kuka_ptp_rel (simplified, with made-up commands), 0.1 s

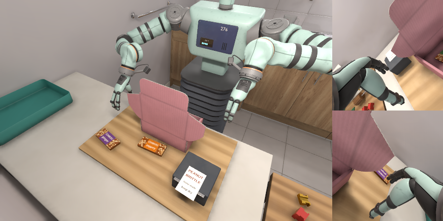R joints 50 52 -38 108 73 -100 91, 534 -202 123, -2 10 -100, 99 -11 -3, 78, tips 13 -6 105, 18 85 105, 3 84 105. L joints 71 75 -56 130 90 -97 102, 454 207 210, 0 0 -100, -100 0 0, 69, tips 13 1 105, 18 -80 105, 4 -80 105. Torso joints 287. Base. Camera 940 244 600, -64 -38 -67, -53 85 2

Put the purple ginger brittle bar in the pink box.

R: PTP_REL {A1 1.72, A2 -1.79, A3 0.15, A4 -6.66, A5 -0.07, A6 2.77, A7 -4.85}
L: PTP_REL {A1 0.02, A2 0.03, A3 0.00, A4 0.08, A5 0.02, A6 -0.04, A7 0.07}
